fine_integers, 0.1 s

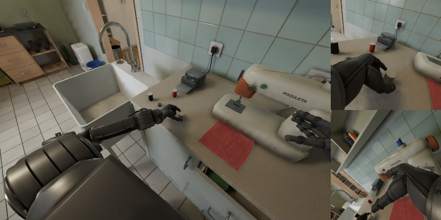R 443 -111 254, 17 97 -15, 98 -17 3, 81, tips 13 -10 103, 18 89 104, 3 90 105, -11 90 102, -24 88 86. L 477 215 38, 49 -68 -55, -81 -59 0, 28, tips 12 -12 104, 12 -67 106, 5 -36 61, -8 -34 54, -18 -32 48. Camera 117 46 499, 55 39 -74, 58 -81 0
44344,-11081,25416,-14448,-12427,-12734,8060,1252,-1034,10329,1776,8898,10427,330,8962,10528,-1055,8989,10218,-2365,8785,8576,47747,21521,3823,21725,-10979,11749,2756,1234,-1163,10436,1228,-6713,10554,495,-3644,6121,-814,-3420,5357,-1778,-3239,4798

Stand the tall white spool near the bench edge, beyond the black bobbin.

44337,-11074,25422,-14442,-12436,-12739,8060,1252,-1034,10329,1776,8898,10428,330,8961,10528,-1056,8989,10218,-2365,8784,8576,47191,22278,6760,21721,-10984,11758,2821,1247,-1097,10436,1232,-6652,10553,546,-3686,6233,-816,-3396,5442,-1742,-3267,4925
